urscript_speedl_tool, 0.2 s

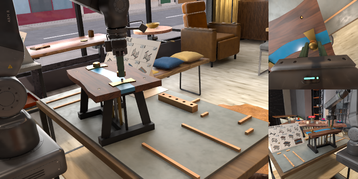R -66 268 903, 0 100 0, 13 0 -99, 30. Base. Camera 532, -3 35 94, 100 8 0

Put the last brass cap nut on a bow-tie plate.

speedl(in_tool([0.000, -0.001, 0.006, 0.00, 0.00, 0.00]), a=5)
rq_move(254)
set_base([0.000, 0.000, 0.00])
